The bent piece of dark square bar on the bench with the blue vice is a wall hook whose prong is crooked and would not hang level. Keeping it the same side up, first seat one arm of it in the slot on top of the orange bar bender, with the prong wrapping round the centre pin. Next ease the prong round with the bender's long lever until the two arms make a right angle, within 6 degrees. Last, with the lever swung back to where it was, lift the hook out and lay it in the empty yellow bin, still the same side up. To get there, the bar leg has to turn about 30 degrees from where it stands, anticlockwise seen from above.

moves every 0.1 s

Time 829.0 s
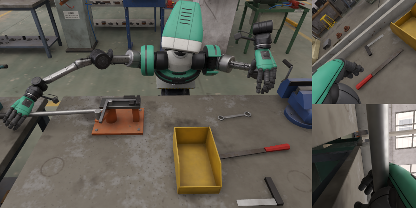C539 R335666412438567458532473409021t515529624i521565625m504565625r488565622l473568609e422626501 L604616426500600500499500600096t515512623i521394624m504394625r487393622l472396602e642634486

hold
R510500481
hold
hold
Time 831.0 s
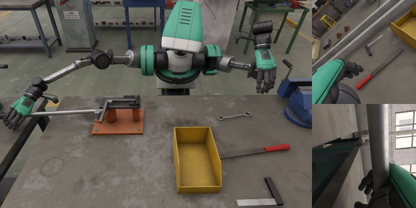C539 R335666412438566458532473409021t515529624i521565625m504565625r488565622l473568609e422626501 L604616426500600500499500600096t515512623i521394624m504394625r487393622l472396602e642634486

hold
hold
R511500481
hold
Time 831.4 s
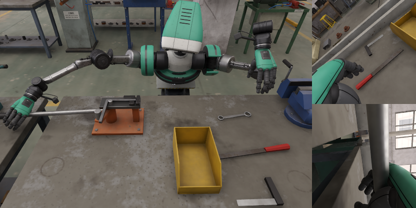C539 R335666412438566458532473409021t515529625i521565625m504565625r488565622l473568609e422626501 L604616426500600500499500600096t515512623i521394624m504394625r487393622l472396602e642634486

hold
hold
hold
hold
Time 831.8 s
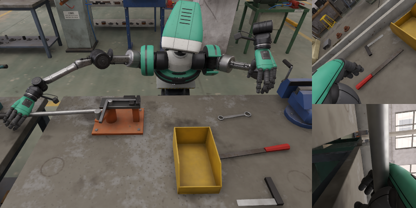C539 R335666412438566458532472409021t515529625i521565625m504565625r488565622l473568609e422626501 L604616426500600500499500600096t515512623i521394624m504394625r487393622l472396602e642634486

hold
hold
Rt502510498
hold
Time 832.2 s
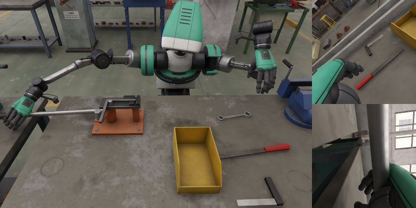C539 R335666412438566458532472409021t516529624i521565625m504565625r488565622l473568609e422626501 L604616426500600500499500600096t515512623i521394624m504394625r487393622l472396602e642634486

hold
Rt502508499
hold
Rt501507499
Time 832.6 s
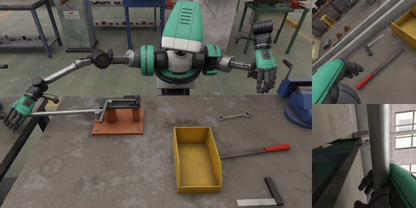C539 R336666412438566458532472409020t516530624i521565625m504565625r488565622l473568609e422626501 L604616427500600500499500600096t515512623i521394624m504394625r487393622l472396602e642634486

hold
Rt500508499
hold
Rt500508500
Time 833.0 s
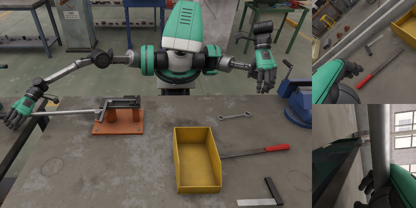C539 R336666412438566458532472409021t516529624i521565625m504565625r488565622l473568609e422625501 L604616427500600500499500600096t515512623i521394624m504394625r487393622l472396602e642634486

hold
Rt499509499
Rt499511499
hold
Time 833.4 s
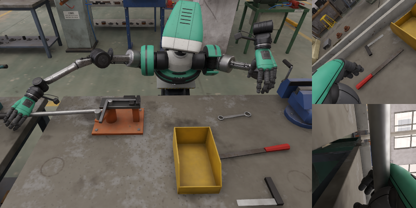C539 R336666412437565458532472409023t516527625i521565625m504565625r488565622l473568609e422625501 L604616427500600500499500600096t515512623i521394624m504394625r487393622l472396602e642634486

Rt499512498
hold
hold
Rt500512498
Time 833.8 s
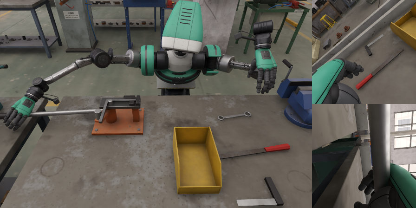C539 R336666412437565458532472410021t515529624i521565625m504565625r488565622l473568609e422625501 L604616427500600500499500600096t515512623i521394624m504394625r487393622l472396602e642634486

hold
hold
hold
Rt499511499
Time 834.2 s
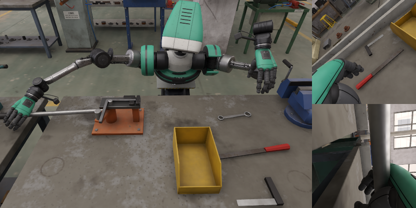C539 R336666412437565457532472410021t515529624i521565625m504565625r488565622l473568609e422625501 L604616427500600500499500600096t515512623i521394624m504394625r487393622l472396602e642634486

hold
hold
hold
hold
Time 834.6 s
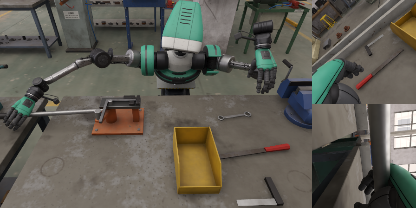C539 R336666412437565458532472409022t515528625i521565625m504565625r488565622l473568609e422625501 L604616427500600500499500600096t515512623i521394624m504394625r487393622l472396602e642634486

Rt500512498
hold
hold
hold
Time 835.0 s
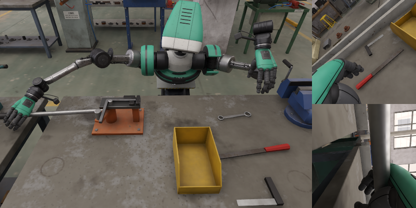C539 R336666412437565458532472409021t515529625i521565625m504565625r488565622l473568609e422625501 L604616427500600500499500600096t515512623i521394624m504394625r487393622l472396602e642634486

hold
hold
hold
R509501482
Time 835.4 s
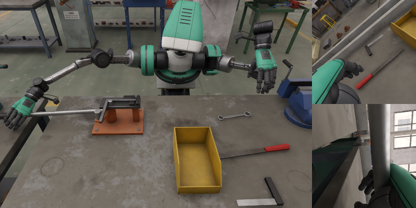C539 R336666412437565458532472409021t515529625i521565625m504565625r488565622l473568609e422625501 L604616427500600500499500600096t515512623i521394624m504394625r487393622l472396602e642634486

hold
hold
Rt500511498
hold
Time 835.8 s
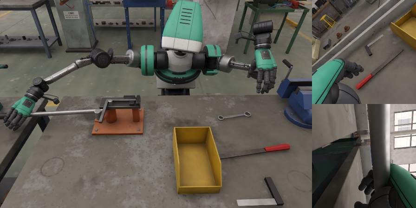C539 R336666412437566458531472409021t515529624i521565625m504565625r488565622l473568609e422625501 L604616427500600500499500600096t515512623i521394624m504394625r487393622l472396602e642634486

hold
hold
hold
Rt500509499
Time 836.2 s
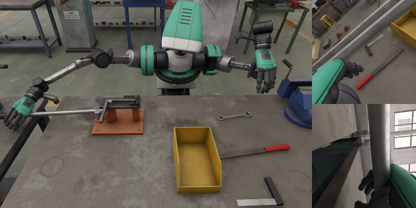C539 R336666412438566458532472409020t515530624i521565625m504565625r488565622l473568609e422625501 L604616427500600500499500600096t515512623i521394624m504394625r487393622l472396602e642634486

hold
Rt500508499
hold
hold
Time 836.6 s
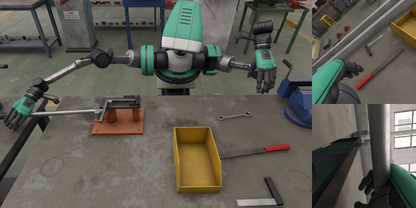C539 R336666411438566458532472409021t515529624i521565625m504565625r488565622l473568609e422625501 L604616427500600500499500600096t515512623i521394624m504394625r487393622l472396602e642634486

hold
hold
hold
hold
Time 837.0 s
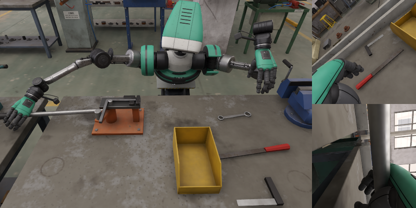C539 R336666411438566458532472409021t515529624i521565625m504565625r488565622l473568609e422625501 L604616427500600500499500600096t515512623i521394624m504394625r487393622l472396602e642634486

hold
Rt499509499
hold
hold
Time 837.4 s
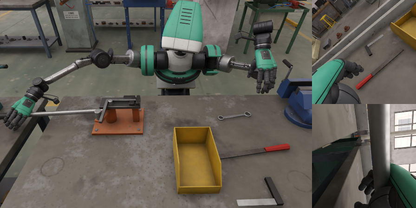C539 R336666411438566458532472409022t515528625i521565625m504565625r488565622l473568609e422625501 L604616427500600500499500600096t515512623i521394624m504394625r487393622l472396602e642634486

hold
Rt500510498
hold
hold
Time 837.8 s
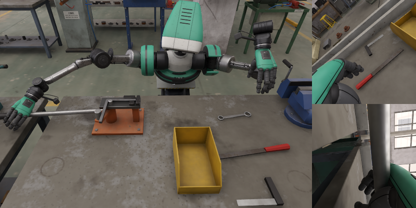C539 R336666411438566458531472409021t515529624i521565625m504565625r488565622l473568609e422625501 L604616427500600500499500600096t515512623i521394624m504394625r487393622l472396602e642634486

hold
hold
hold
R509500483505505503500t500508499
